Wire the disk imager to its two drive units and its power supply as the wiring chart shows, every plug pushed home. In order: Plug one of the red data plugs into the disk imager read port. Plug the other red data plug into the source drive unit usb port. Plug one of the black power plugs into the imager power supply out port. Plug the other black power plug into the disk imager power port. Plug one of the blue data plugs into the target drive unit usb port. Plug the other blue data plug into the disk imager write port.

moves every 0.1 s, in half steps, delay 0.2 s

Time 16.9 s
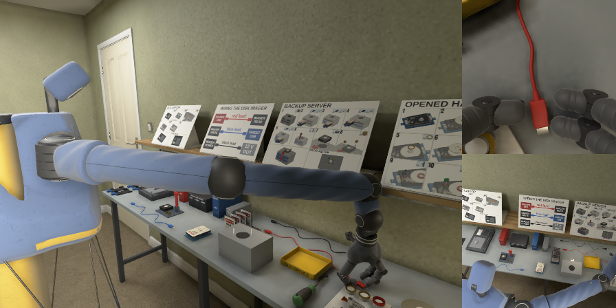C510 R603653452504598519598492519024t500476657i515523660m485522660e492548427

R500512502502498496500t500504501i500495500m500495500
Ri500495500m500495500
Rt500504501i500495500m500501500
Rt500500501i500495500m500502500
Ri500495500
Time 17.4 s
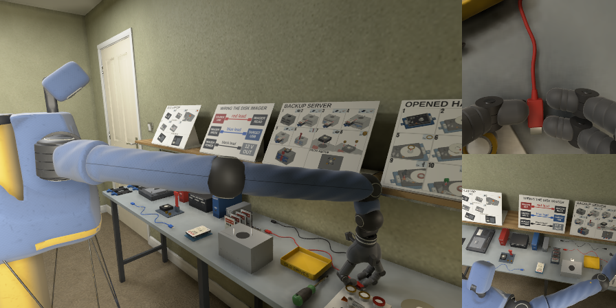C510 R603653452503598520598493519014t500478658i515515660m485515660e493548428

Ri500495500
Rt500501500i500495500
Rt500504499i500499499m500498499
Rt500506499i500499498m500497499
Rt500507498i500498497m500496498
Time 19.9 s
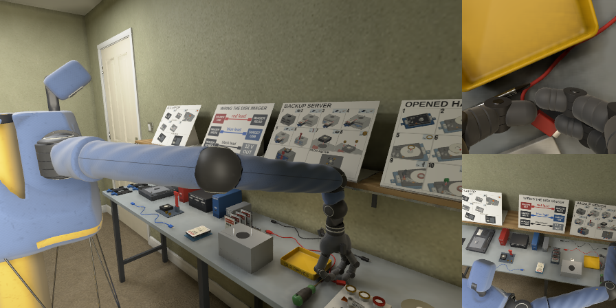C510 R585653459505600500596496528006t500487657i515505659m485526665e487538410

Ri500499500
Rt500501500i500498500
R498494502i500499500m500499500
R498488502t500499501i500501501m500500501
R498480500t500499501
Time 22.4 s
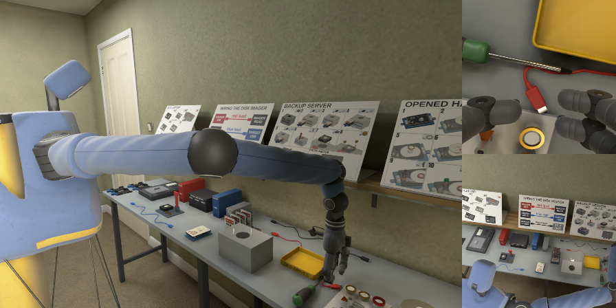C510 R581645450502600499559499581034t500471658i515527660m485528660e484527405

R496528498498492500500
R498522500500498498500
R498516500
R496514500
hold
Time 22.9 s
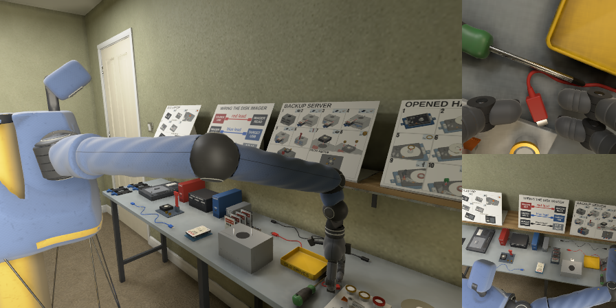C510 R581652450502600498549500587034t500471658i515527660m485528660e485529407

hold
hold
hold
R500498500
R500502498
R498506500
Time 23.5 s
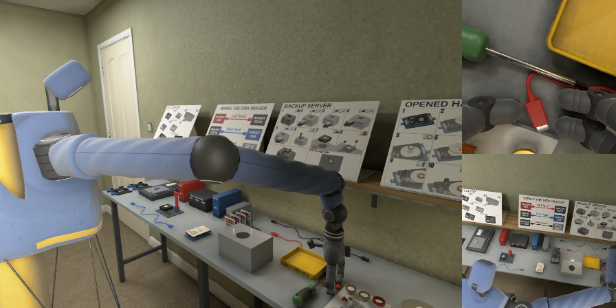C510 R581654450503600499549500587034t500471658i515527660m485528660e485530407

R498508500
hold
Rt500506501i500496501m500495500
hold
hold
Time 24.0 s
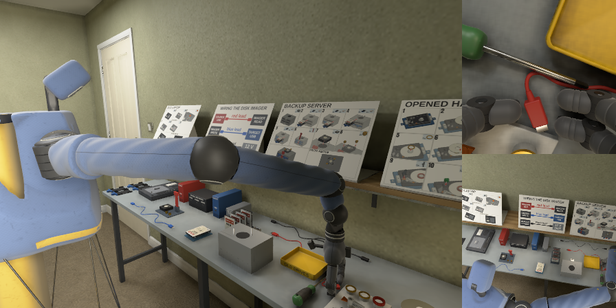C510 R581655450503600499549500587033t500471658i515527659m485527660e485531407

Ri500496501m500496501
Rt500502501i500496501m500496501
Rt500497500i500496501m500500501
Ri500496501m500501500
Rt500497501i500496501
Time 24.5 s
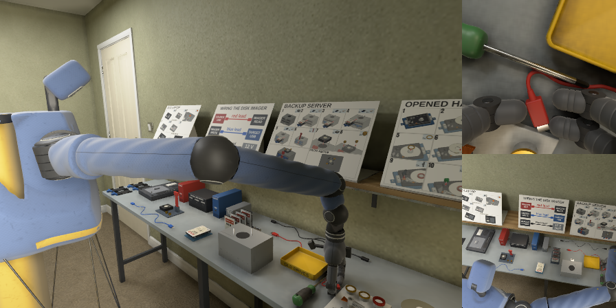C510 R581655450503600499549500587022t500477658i515521659m485521660e485531408

R494506499i500496501
Rt500499501i500496501
Ri500496501
hold
Ri500497501
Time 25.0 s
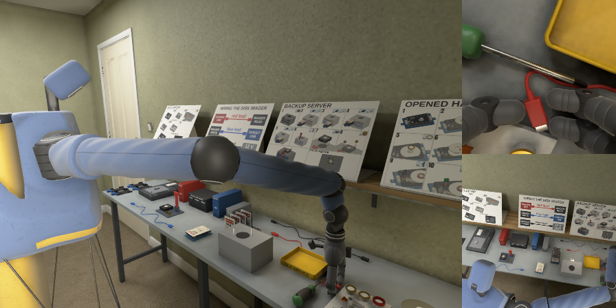C510 R581655450503600499549500587021t500475657i515516659m485521659e485531408

Ri500497501
Ri500497501
Ri500497502
Ri500497502
Ri500497501
Rt500503500i500501500m500499500
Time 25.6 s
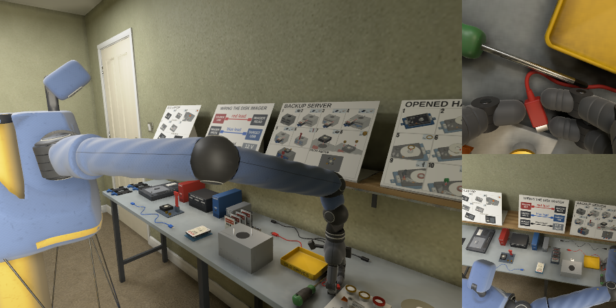C510 R581655450503600499549500587018t500475657i515510659m485521659e485531407

Rt500506499i500499499m500497499
Rt500508498i500497499m500495498
Rt500508498i500495498m500495498
Ri500493498m500494498
hold
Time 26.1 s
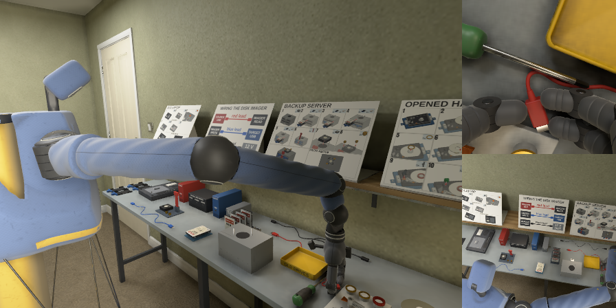C510 R581655450503600499549500587016t500477657i515511659m485521659e485531407

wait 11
R496496500
R496486500
R496472502500504500500
R498456504502508500500e503484508
R503440508504512500500t500509496i500491496
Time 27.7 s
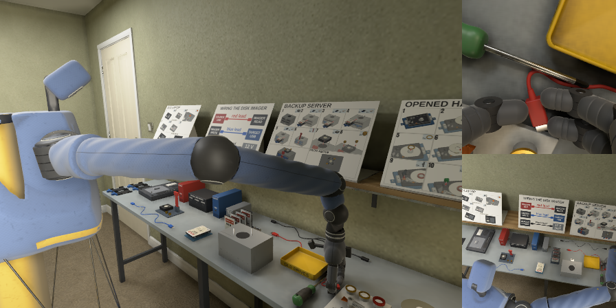C510 R581654450502600498549500587015t500478658i515511660m485519659e485531407

R505428510504518500500
R503422510504522500500
R501416512504522502500
R493412511502520502500t500508496i500489494m500496500
R487408511502520500500e494468497
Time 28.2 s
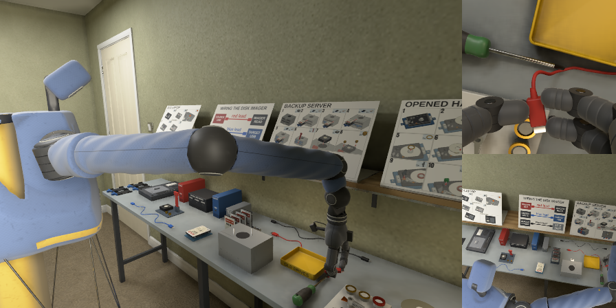C510 R582638452503600501561497579013t500479658i515511661m485518658e483524405

R481402512504520500500e491464493
R475396512504518500500e487466487
R473398511502518500500e487466489
R473400513502518500500e487460493
R471400517504516500500i500488493m500499500e484444496
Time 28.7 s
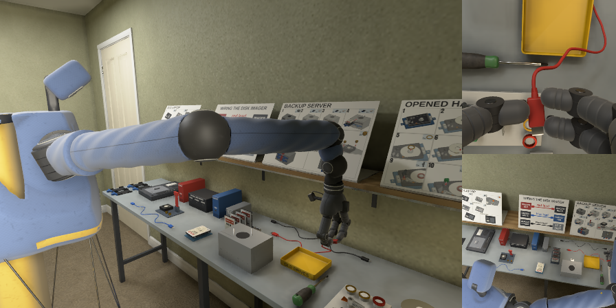C510 R579612455504600504575494566012t500479658i515511661m485516659e479515400

R469396517504514500500e480428500
R470396521504514500500e480430504
R470398525504512498500e480434506
R469398531504510498500e481436508
R467402533504508498500e481438510
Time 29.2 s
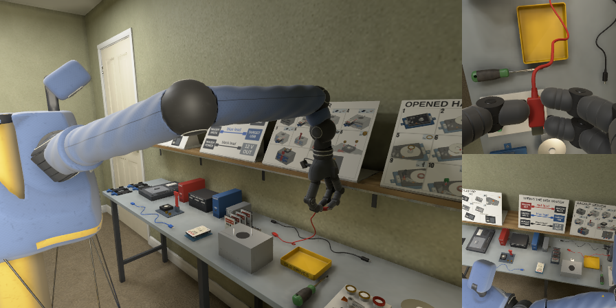C510 R572585459507599507584490553012t500479659i515511661m485516660e473498396

R465402539504506498500e481440512
R466404541504504498500e481446514
R466406547506502497500e481450514
R466408549506502495500e481454512
R467408551504500496500e481454516
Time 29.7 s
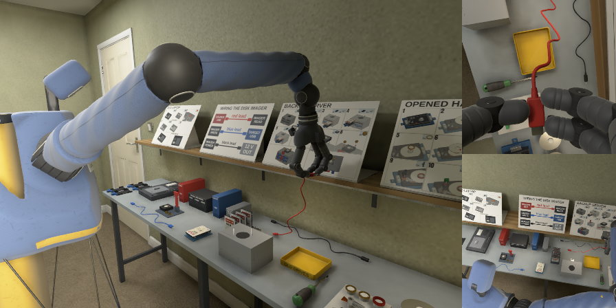C510 R564558468511599510587485547012t500479659i515511661m485517660e465480396

R466410549506500495500e484456518
R468408547506498495500e479456516
R470404543505496493500e479454516
R473400539505496493500e478454518
R475400534505496493500i500488491m500499500e478454520
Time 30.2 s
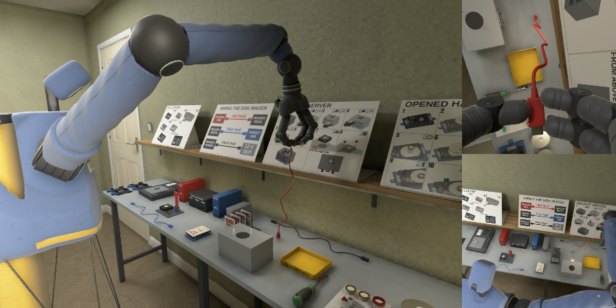C510 R555533482516598515586479545012t500479659i515511661m485517660e458466400

R479398528505496493500e476454520
R480398524505494493500e474454521
R484406520503494494500e476458520
R487418515503494494500e480464520
R489436513501496494500e483474516
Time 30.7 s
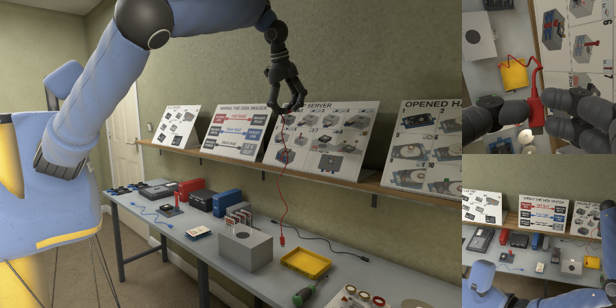C510 R550506491522595521583471548012t500479659i515511661m485517660e450452404

R491458507502498496500e491486511
R494478505
R496490502
hold
R496496500
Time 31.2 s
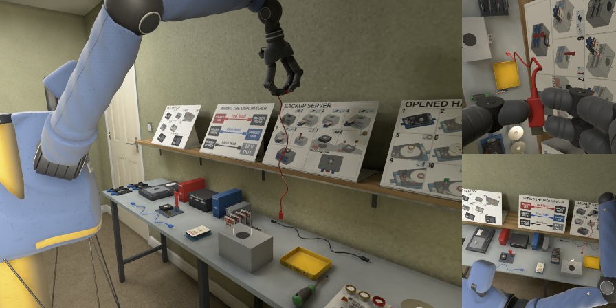C510 R548491493525594523580466550012t500479659i515511661m485517660e445445408

hold
hold
hold
hold
hold
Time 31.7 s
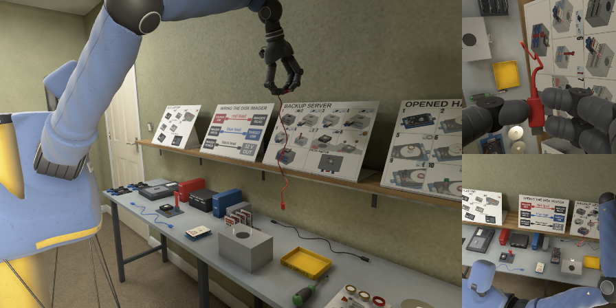C510 R548491493525594523580466550012t500479659i515511661m485517660e445445408

hold
hold
Ri500487491m500500501
hold
hold
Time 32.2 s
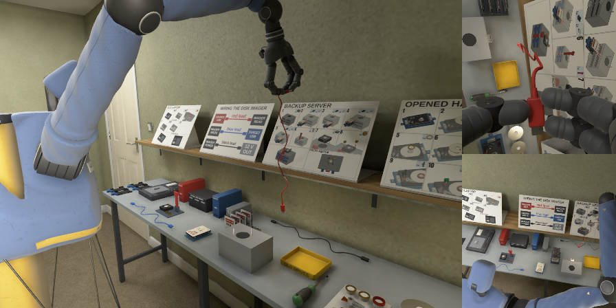C510 R548491493525594523580466550012t500479659i515511661m485517660e445445408

hold
hold
hold
hold
hold
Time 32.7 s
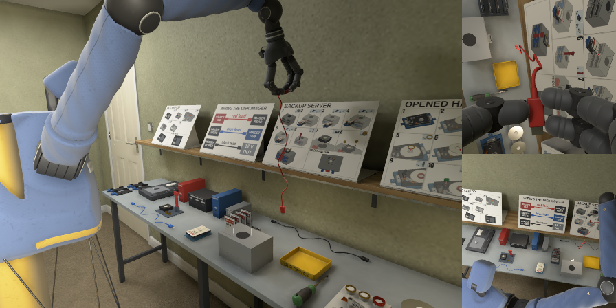C510 R548491493525594523580466550013t500479659i515511661m485517661e445445408

hold
hold
hold
hold
hold
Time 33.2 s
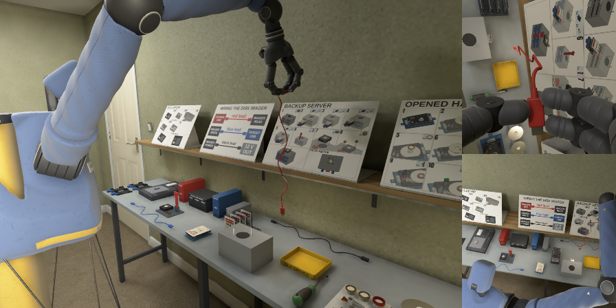C510 R548491493525594523580466550013t500479659i515511661m485517661e445445408

hold
hold
hold
hold
hold
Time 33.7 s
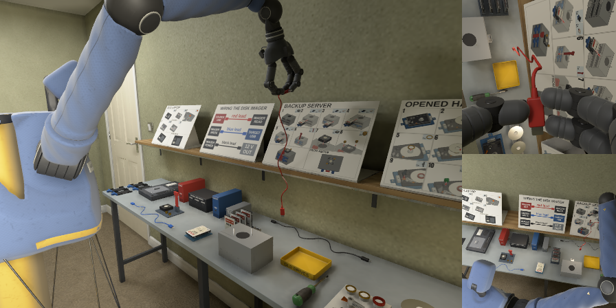C510 R548491493525594523580466550013t500479659i515511661m485517661e445445408

hold
hold
hold
hold
hold
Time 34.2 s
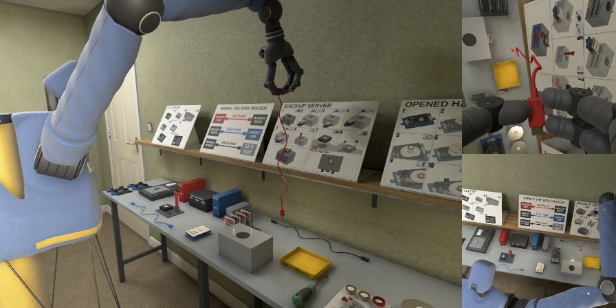C510 R548491493525594523580466550013t500479659i515511661m485517661e445445408

hold
hold
hold
R479496512496488498500
R460496524492476497500
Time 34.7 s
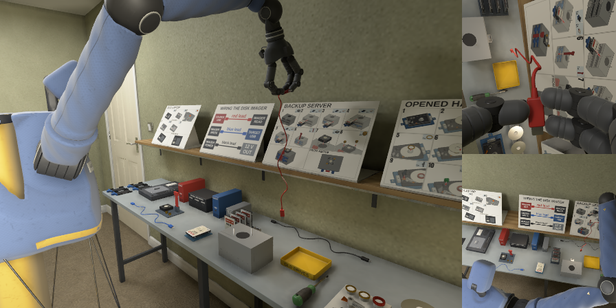C510 R548491493525594523580466550013t500479659i515511661m485517661e445445408

R439496538487466495500e486484505
R424496547484456496500e483478510
R415496556482446496500e483476516
R413498560482442496500e484474520
R415500562482440496500e484474526
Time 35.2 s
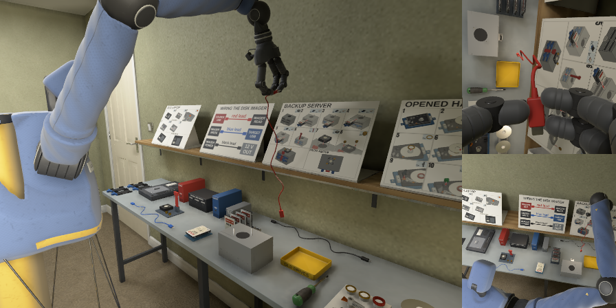C510 R536491500523595521563470571013t500479659i515511661m485517661e441441409

R420500564484440496500e485474532
R424500565486440497500e487474535
R428498565486440497500
R430500567486438497500
R434502566486440499500
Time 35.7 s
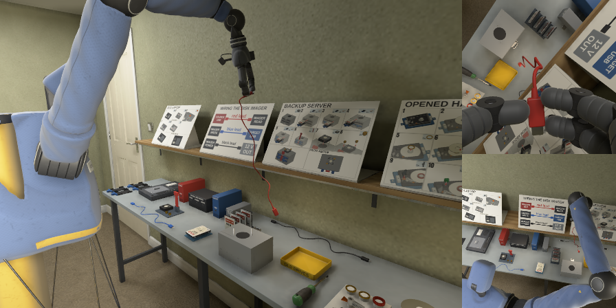C510 R514492517518597516513482598013t500479659i515511661m485517661e435432416

R436500566486440499500e488472549
R434502566488438499500e485472550
R432502567490438501500e488476547
R436504566490440501500
R438506566490438501500
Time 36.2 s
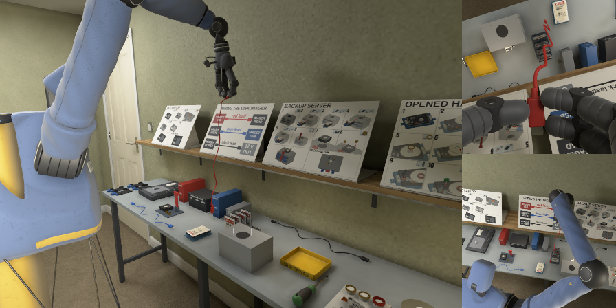C510 R496493535512599510454496589013t500479659i515511661m485517661e431424430

R438508568490438501500
R440510568492440501500e489484551
R440512570494440501500e488486549
R438512570494438501500e491488551
R440514570494438503500e493490553
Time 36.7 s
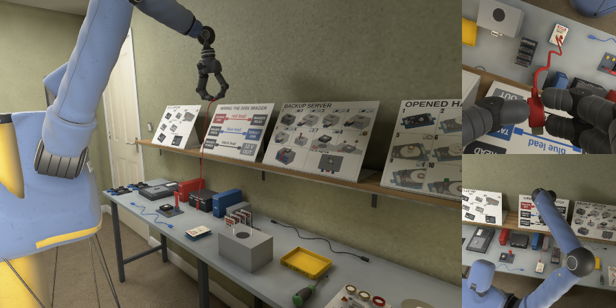C510 R479496553507600506413504548013t500479659i515511661m485517661e427417445

R444518569496438502500e495492553
R444520569496438502500e499496552
R444518569496438502500e519508554
R444518569496440502500e521510556
R450516563498446504500e505502552
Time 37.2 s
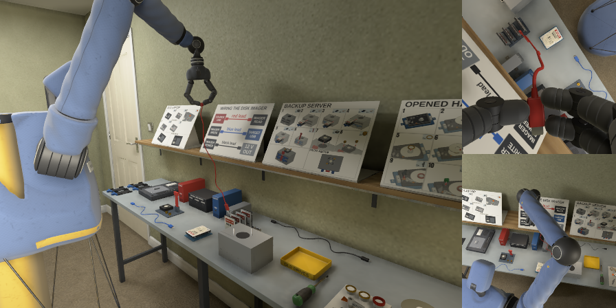C510 R463501572503600502401504490013t500479659i515511661m485517661e423414462

R455512554498452504500
R465508539500466502500
R476504526500478500500
R487502511500488500500
hold
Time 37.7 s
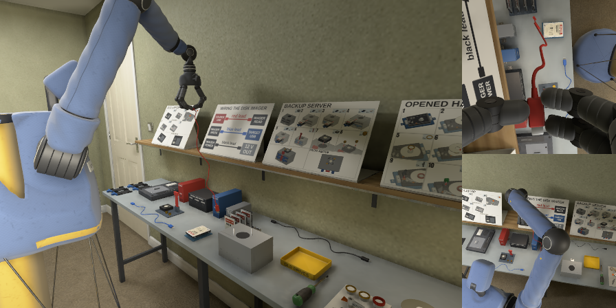C510 R451506588500600500417500444013t500479659i515511661m485517661e422414476

R498498500502500502500
hold
hold
hold
hold
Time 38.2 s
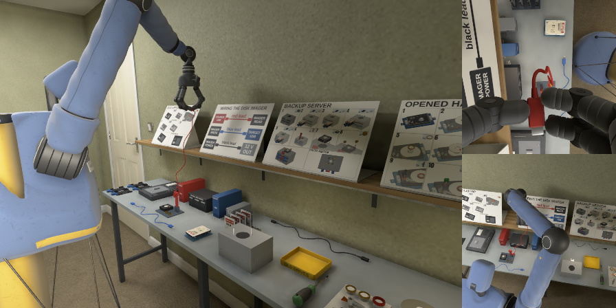C510 R450506589500600500420500440013t500479659i515511661m485517661e423414476

hold
hold
hold
hold
hold
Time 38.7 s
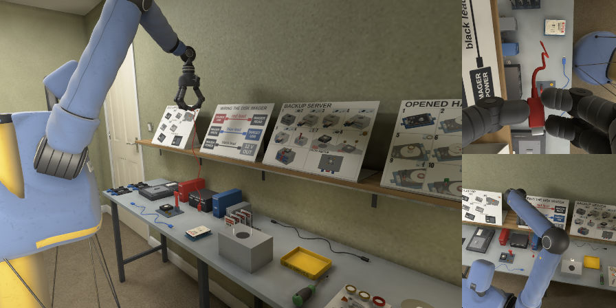C510 R449506589500600500420500440013t500479659i515511661m485517661e423414476

hold
hold
hold
hold
hold
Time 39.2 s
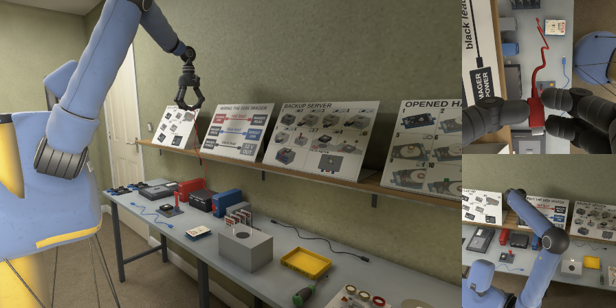C510 R449506589500600500420500440013t500479659i515511661m485517661e423414476

hold
hold
hold
Rt500508497m500499500
hold
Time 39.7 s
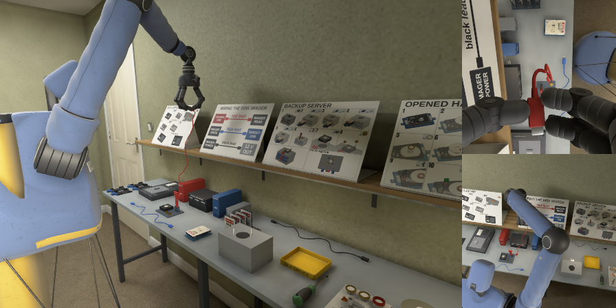C510 R449506589500600500420500440013t500479659i515511661m485517661e423414476

hold
hold
hold
hold
hold
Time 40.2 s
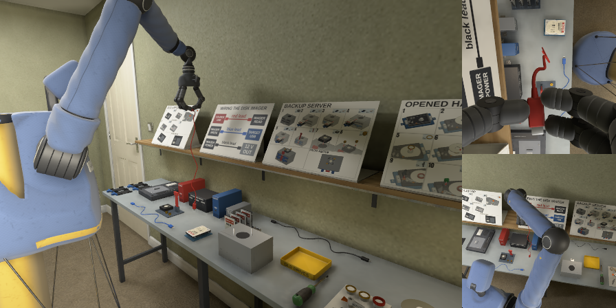C510 R449506589500600500420500440012t500479659i515511661m485517661e423414476

hold
hold
hold
hold
hold
